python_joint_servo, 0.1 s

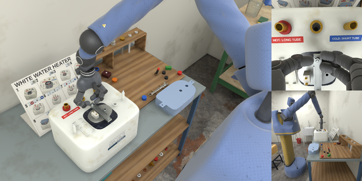R joints 125 5 -125 107 -52 25 -80, 678 94 238, -1 -2 -100, -2 -100 2, 13, tips 0 -18 159, 15 17 160, -15 17 160. Torso joints 706. Base. Camera -12 527 1113, 50 -52 -70, -67 -74 7
arm.servo_j([2.185, 0.089, -2.177, 1.865, -0.909, 0.444, -1.395])
arm.gripper.move(0.013)
arm.move_thumb(0.000, -0.018, 0.159)
arm.move_index(0.015, 0.017, 0.160)
arm.move_middle(-0.015, 0.017, 0.160)
torso.move(0.706)
base.move(0.000, 0.000, 0.000)

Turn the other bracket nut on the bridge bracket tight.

arm.servo_j([2.229, 0.060, -2.234, 1.876, -0.821, 0.465, -1.804])
arm.move_middle(-0.015, 0.018, 0.161)
